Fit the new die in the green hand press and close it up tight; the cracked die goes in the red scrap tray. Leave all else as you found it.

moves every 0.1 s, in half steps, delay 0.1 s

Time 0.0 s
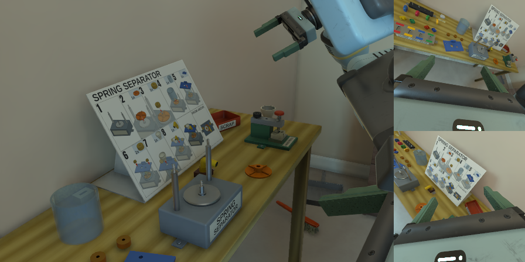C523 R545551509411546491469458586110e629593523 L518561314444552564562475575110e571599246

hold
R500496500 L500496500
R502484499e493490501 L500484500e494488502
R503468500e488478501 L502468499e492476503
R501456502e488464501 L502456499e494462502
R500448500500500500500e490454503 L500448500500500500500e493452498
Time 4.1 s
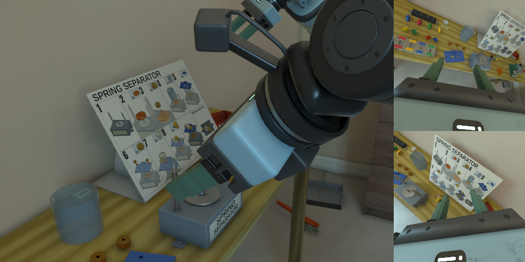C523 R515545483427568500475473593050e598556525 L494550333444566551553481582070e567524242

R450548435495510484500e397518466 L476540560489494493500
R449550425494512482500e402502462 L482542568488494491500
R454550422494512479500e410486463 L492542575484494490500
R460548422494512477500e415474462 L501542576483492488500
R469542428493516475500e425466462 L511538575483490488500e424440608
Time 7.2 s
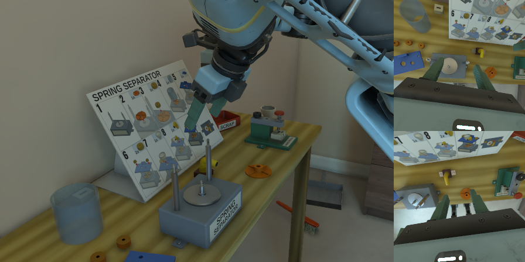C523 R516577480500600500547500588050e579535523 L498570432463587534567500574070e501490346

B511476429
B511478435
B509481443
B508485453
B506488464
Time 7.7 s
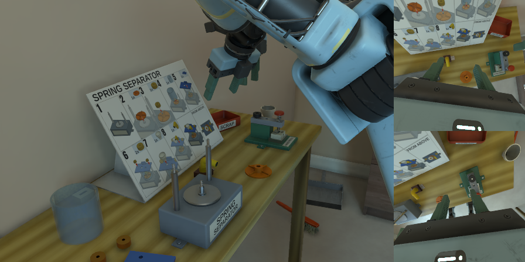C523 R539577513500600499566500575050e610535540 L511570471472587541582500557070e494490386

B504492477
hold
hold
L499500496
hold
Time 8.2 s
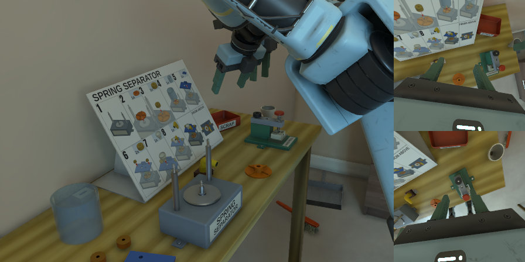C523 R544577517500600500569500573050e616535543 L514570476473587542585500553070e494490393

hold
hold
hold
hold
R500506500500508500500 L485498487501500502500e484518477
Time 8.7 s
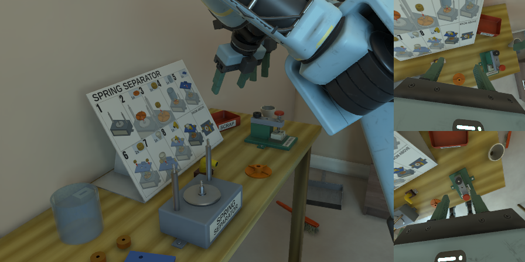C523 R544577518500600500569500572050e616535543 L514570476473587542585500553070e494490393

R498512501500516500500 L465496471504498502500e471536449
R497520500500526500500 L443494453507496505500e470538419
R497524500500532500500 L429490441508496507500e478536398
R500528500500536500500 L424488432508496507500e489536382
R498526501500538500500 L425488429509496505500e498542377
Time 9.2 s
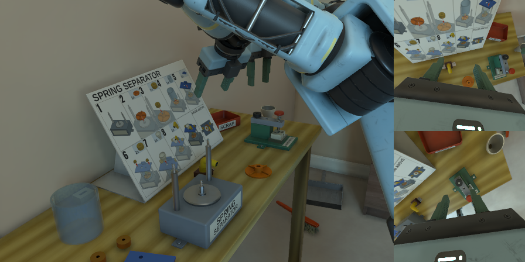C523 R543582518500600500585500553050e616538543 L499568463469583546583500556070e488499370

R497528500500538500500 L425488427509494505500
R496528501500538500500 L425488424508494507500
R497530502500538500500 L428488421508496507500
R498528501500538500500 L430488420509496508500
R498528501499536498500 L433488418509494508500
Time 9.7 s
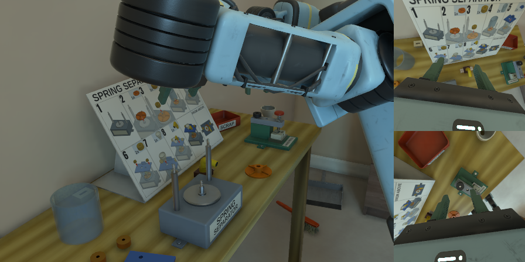C523 R543590518500600500598500520050e616542543 L480564442463577552581500559070e491522337

R497528500500536500500 L435488416509494508500
R497526500500534500500 L443488420508494507500
R498524501500532500500 L451490427507494505500
R500518503500524500500 L463492443504496505500e537578479
R498512501500516500500 L474496460502496503500
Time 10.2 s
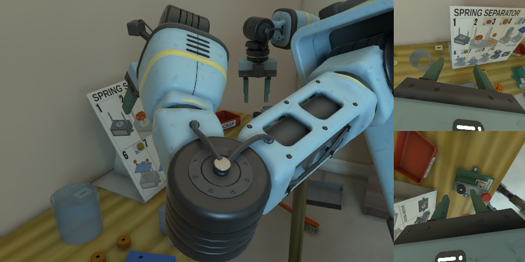C523 R542596518500600500600500492050e616545542 L467562424457572555579499561070e501553325

R500506500 L487498480
R500502500500502500500 L495498494
hold
hold
hold
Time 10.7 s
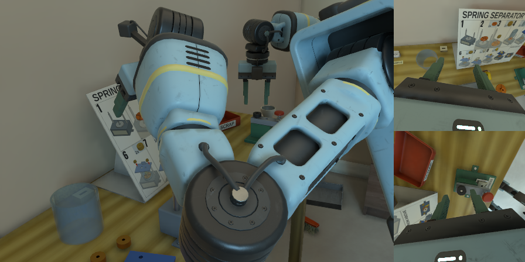C523 R542597518500600500599500487050e616546542 L465562420456571555578500562070e504559323

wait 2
R503512498
R505524493
R505532493502500499500
R505532496
R503530498
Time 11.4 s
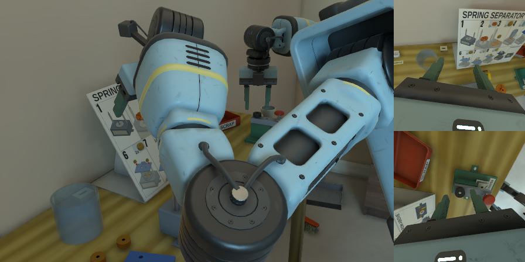C523 R543603517500600501599500488050e617549542 L465562420456571555578500562070e504559323

R500524500499508498500
R498514501500546500500
R500506500500588500500
R502502499500606500500
R500502500500604500500e500504500
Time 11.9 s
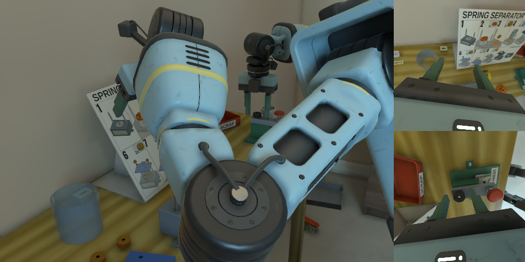C523 R543606517500600500579500439050e617552542 L465562420456571555578500562070e504559323

R500502500500566500500
R500500500500524500500
hold
R501500502500500500469
hold
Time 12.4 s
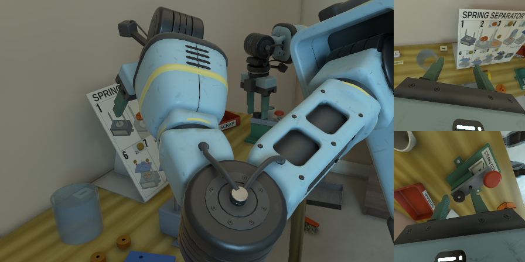C523 R543607517500600500558500418043e617552542 L465562420456571555578500562070e504559323

hold
hold
hold
hold
R499500498500500500494
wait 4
R500500500500452500500
R500500500500406500500
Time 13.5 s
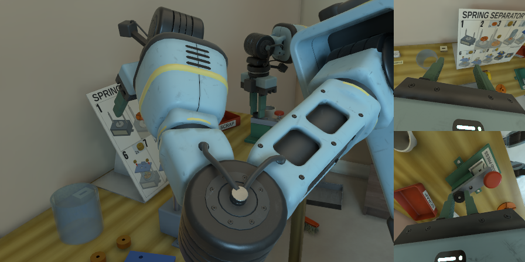C523 R543607517500600500561500421024e617552542 L465562420456571555578500562070e504559323

R499500498500390500500
R499500498500388500500
R499500498499386498500
R500500497499388498500
R502500499500386500500
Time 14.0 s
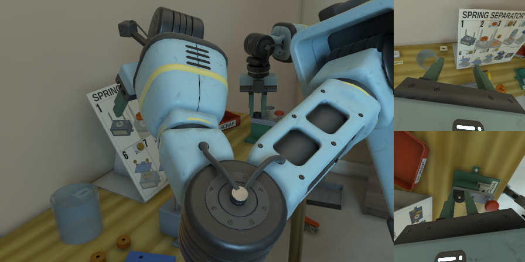C523 R543607517500600500600500500024e617551542 L465562420456571555578500562070e504559323

R502500499502386499500e497486500
R502500499502386499500
R502500499502388499500
R502500499502388499500
R502500499502386499500
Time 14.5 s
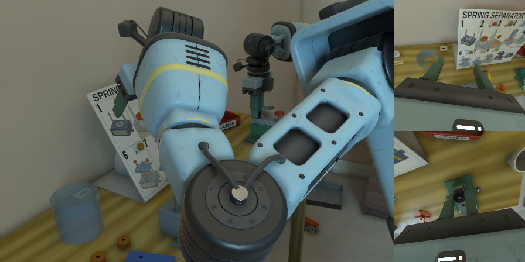C523 R543607517500600500540500591024e616548542 L465562420456571555578500562070e504559323

R502500499502386499500
R503500500502386499500
R503500500502386499500
R503498500502386499500
R501498502502388499500
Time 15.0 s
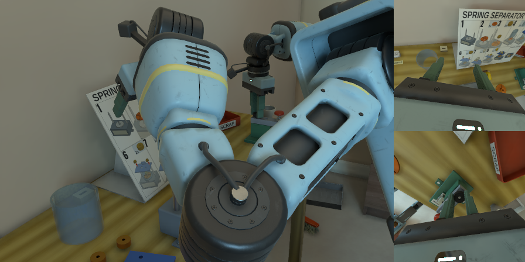C523 R543607517500600500440500580024e616547542 L465562420456571555578500562070e504559323

R501498502502388499500e498486501
R501498502502386499500
R501498502503386500500
R501498502501388502500
R500498503501386502500
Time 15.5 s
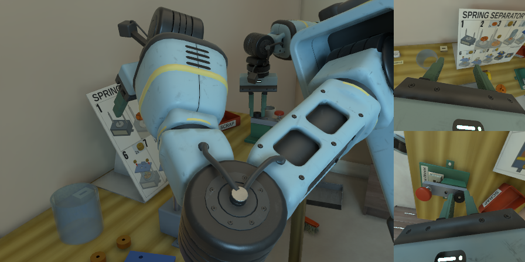C523 R543607517501600500401501489024e616545542 L465562420456571555578500562070e504559323

R498498501501388502500
R498498501501388502500
R498498501501388502500
R498498501500388500500
R498498501498388501500e500490500
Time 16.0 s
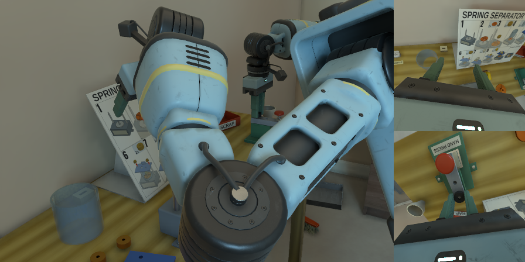C523 R543606517501600501459501409024e616544542 L465562420456571555578500562070e504559323

R497498500498394501500
R497498500500432500500
hold
hold
hold
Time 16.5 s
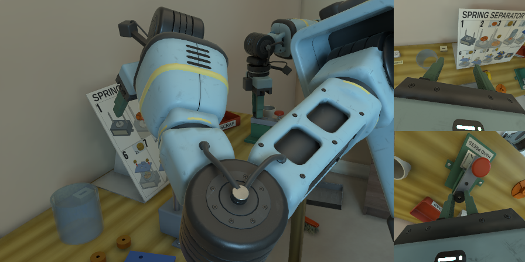C523 R543606517501600501520500402024e616543542 L465562420456571555578500562070e504559323

R500500500500500500500
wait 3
R497500500500546500510
R497498500498594501500
R497498500498612501500
R502502499500612500500
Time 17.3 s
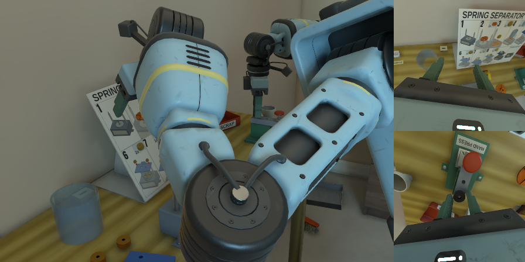C523 R543606517500600500486500401034e616544542 L465562420456571555578500562070e504559323

R502502499500612500500
R500500500500612500500
R498500501500614500500e500498500
R500500500500614500500
R500500500501614502500
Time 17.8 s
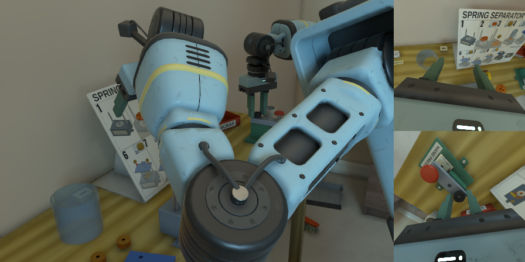C523 R543606517501600501404501471034e616545542 L465562420456571555578500562070e504559323

R500500500501612502500
R500500500500612500500
R500500500500614500500
R500500500500614500500
R502500499500612500500
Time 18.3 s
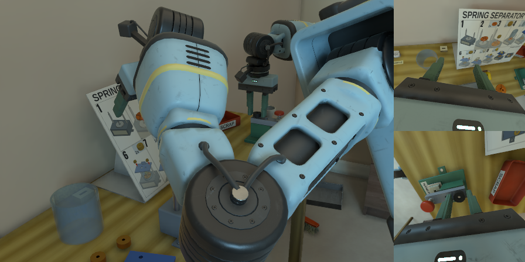C523 R543606517501600501427500569034e616547542 L465562420456571555578500562070e504559323

R502500499500610500500e500500500
R500500500501612502500
R498500501501612502500
R500502500500612500500
R500500500500614500500
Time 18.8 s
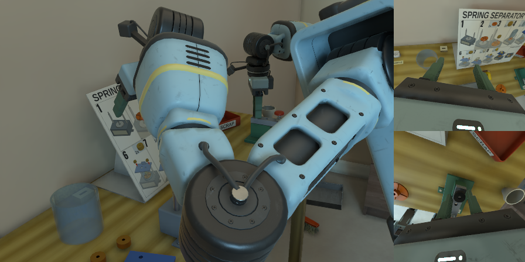C523 R543606517501600501522499598034e616548542 L465562420456571555578500562070e504559323

R500500500500614500500
R502500499500612500500
R500500500500612500500e503502500
R500500500501612502500
R500500500501612502500
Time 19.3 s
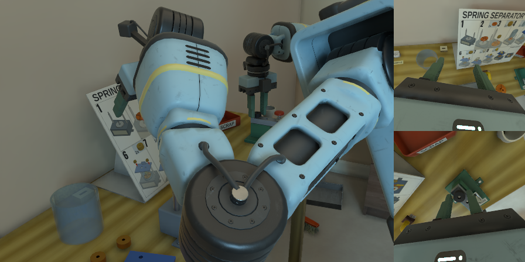C523 R543606517501600500592499540034e616550542 L465562420456571555578500562070e504559323

R500500500500612500500
R500500500500612500500
R500500500500612500500
R500500500500604500500
R500500500500568500500
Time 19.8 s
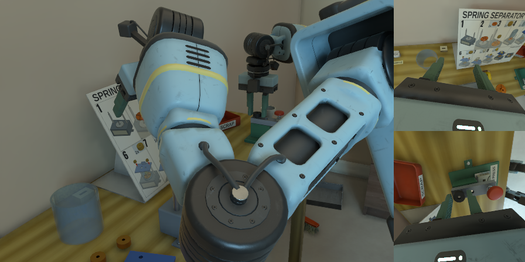C523 R543606517501600500575500433034e617553541 L465562420456571555578500562070e504559323

R500500500
hold
hold
R500500500500454500488
R500500500500408500500e500486503
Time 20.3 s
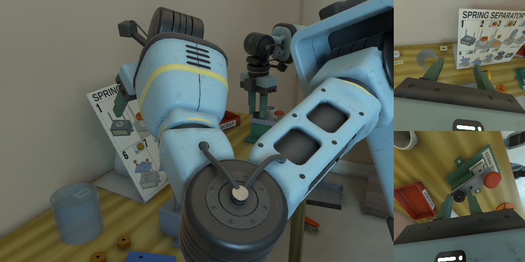C523 R543606517501600500563500422033e617553541 L465562420456571555578500562070e504559323

R500500500500388500500
R500500500500388500500
R500500500500388500496
R500500500500386500500
R500500500500388500500
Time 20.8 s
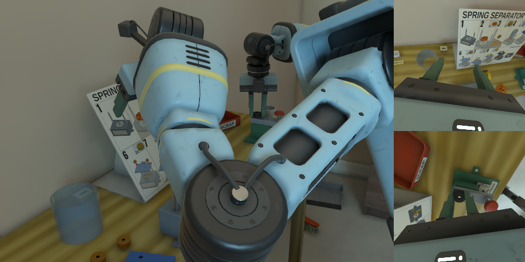C523 R543606517500600500599500513025e616550542 L465562420456571555578500562070e504559323

R500500500500388500500
R500500500500388500500
R500500500500388500500
R500500500500386500500e498486501
R500500500500386500500
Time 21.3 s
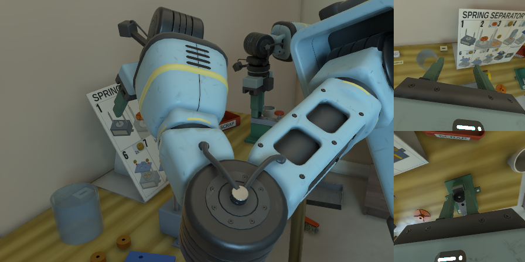C523 R543606517501600500539500592025e616548542 L465562420456571555578500562070e504559323

R500500500500388500500
R500500500500388500500
R500500500500386500500
R500498500500388500500
R500498500500388500500
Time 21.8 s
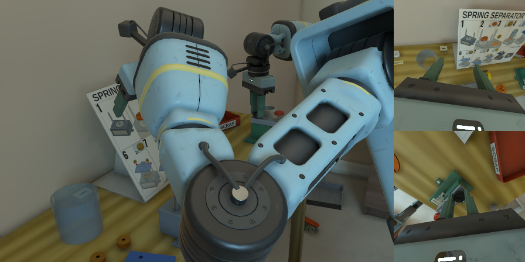C523 R543606517501600500440500580025e616546542 L465562420456571555578500562070e504559323

R500498500500388500500
R500498500500386500500
R500498500500386500500
R500498500500388500500e497488500
R500498500500386500500
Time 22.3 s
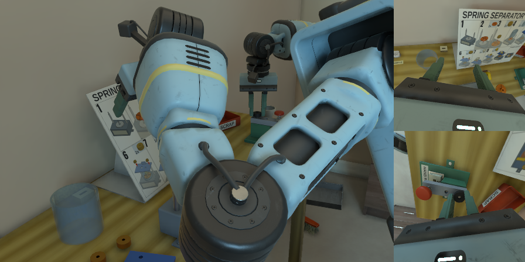C523 R543606517501600500401501489025e616545542 L465562420456571555578500562070e504559323

R500498500500386500500
R500498500500388500500
R500498500500388500500
R499498498500386500500
R499498498500388500500
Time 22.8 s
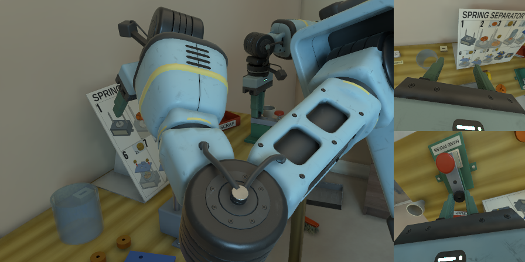C523 R543606517501600500460500408025e616544542 L465562420456571555578500562070e504559323

R499498498500394500500
R499498498500434500500
R499498498500476500500
hold
hold
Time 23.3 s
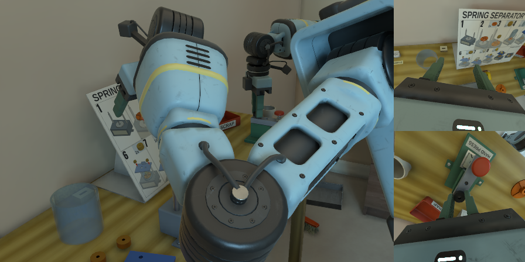C523 R543606517501600500520500402025e616544542 L465562420456571555578500562070e504559323

R500500500
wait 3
R499500498500546500510
R499498498500592500509
R500498500500610500500
R501500502500612500500
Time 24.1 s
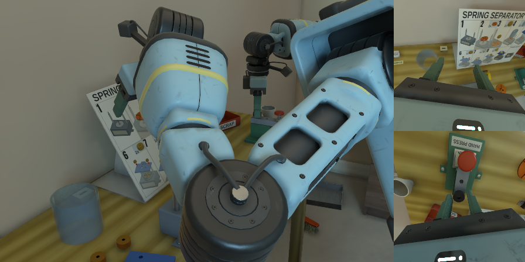C523 R543606517501600500467500405034e616545542 L465562420456571555578500562070e504559323

R501502502500614500500
R500500500500614500500
R500500500500612500500
R500500500502612499500e500496500
R500502500502612499500
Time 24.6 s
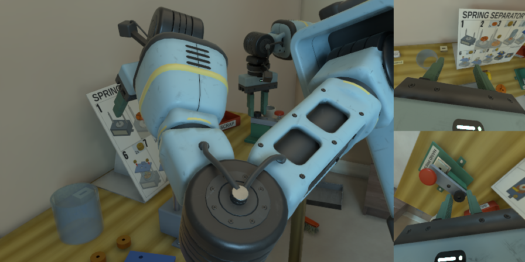C523 R543606517501600500404501471034e616546542 L465562420456571555578500562070e504559323

R500500500501614502500
R500500500501614502500
R500500500500612500500
R500500500500612500500
R500500500500614500500
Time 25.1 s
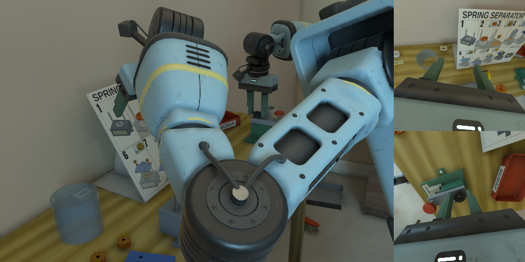C523 R543606517501600500434501575034e616548542 L465562420456571555578500562070e504559323

R500500500500612500500
R500500500500612500500
R502500499502612499500
R500500500502612499500
R500500500501614502500e500502500
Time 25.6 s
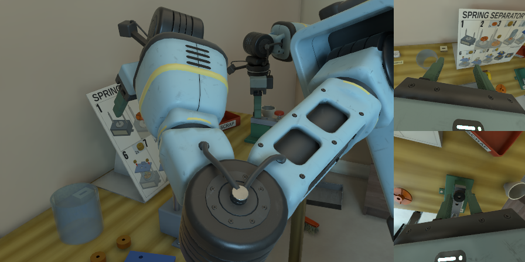C523 R543606517502600500532499595034e616550542 L465562420456571555578500562070e504559323

R500500500501612502500
R500500500500612500500
R500502500500612500500
R500500500500614500500
R500500500500614500500
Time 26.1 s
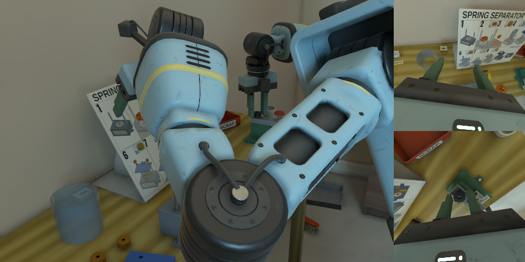C523 R543606517501600500595499530034e616551542 L465562420456571555578500562070e504559323

R500500500502612499500
R500500500502612499500e499504498
R500500500500612500500
R500500500500604500500
R500500500500568500500
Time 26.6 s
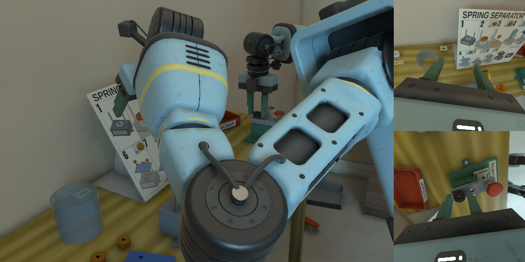C523 R543606517501600500568499427034e617554541 L465562420456571555578500562070e504559323

R500500500
R500500500500504500500
hold
R500500500
R500500500500492500488
R500500500500452500500
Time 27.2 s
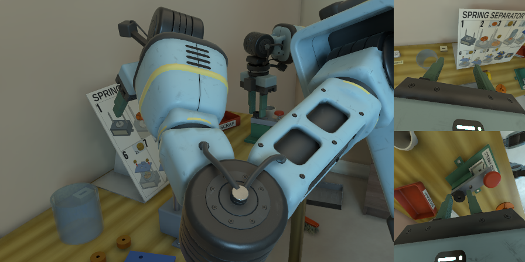C523 R543606517501600500560499420034e617555541 L465562420456571555578500562070e504559323

R500500500500412500500
R500500500500392500500
R500500500500386500500
R500500500500386500495
R502500499498388501500
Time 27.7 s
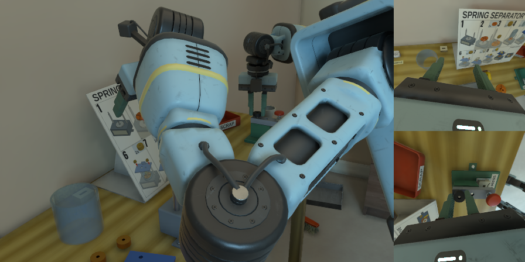C523 R543606517501600500600499492026e616552541 L465562420456571555578500562070e504559323

R502500499498388501500
R502500499500386500500e500484503
R502500499500388500500
R502500499497388500500
R502500499497388500500
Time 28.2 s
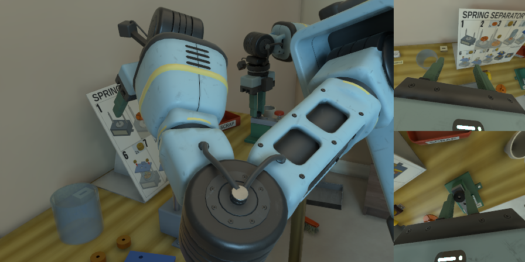C523 R543606517501600500557499582026e616549542 L465562420456571555578500562070e504559323

R502500499498388501500
R502500499500386500500
R502500499499388498500
R500500500497388500500
R500500500499386498500
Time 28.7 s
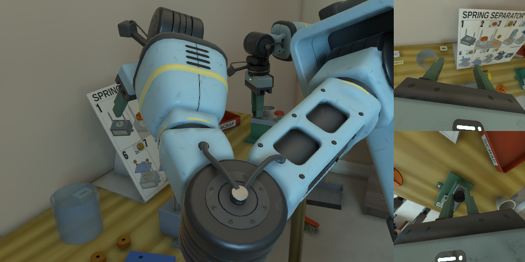C523 R543606517501600500458500591026e616548542 L465562420456571555578500562070e504559323

R500500500499386498500
R500500500499388498500
R500500500499388498500
R500500500499388498500e497490500
R500500500499388498500
